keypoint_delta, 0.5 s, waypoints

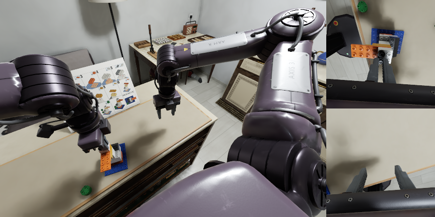R 16 451 380, 0 100 0, 95 0 32, 59. L -202 390 190, 0 100 0, -32 0 95, 8. Base. Camera 581, 0 73 68, 100 0 0

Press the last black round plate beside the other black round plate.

R500500499501500501500500502 L500501501488500535513499461 B499501500
